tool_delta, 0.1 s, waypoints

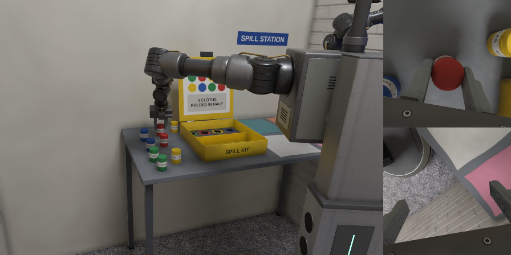R 608 239 1242, 0 100 0, 11 0 99, 110. L -140 485 1385, -6 94 34, 98 0 19, 39. Base. Camera 1340, 1 33 94, 100 -4 0

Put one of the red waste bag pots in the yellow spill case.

R500500500500500501500 L500502486500499501498 B500500500
